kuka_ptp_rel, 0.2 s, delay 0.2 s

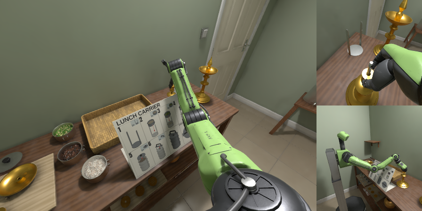R joints 54 33 63 -89 71, 663 -512 212, 37 14 -92, 11 -99 -11, 10, tips 16 30 124, 15 65 125, 7 45 63, -10 43 56. Torso joints 696. Base. Head -33 40. Camera 122 -47 641, 64 -42 -64, -55 -84 0

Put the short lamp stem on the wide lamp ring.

PTP_REL {A1 -0.62, A2 0.01, A3 -0.11, A4 0.63, A5 0.30}
GRIP(0.0)
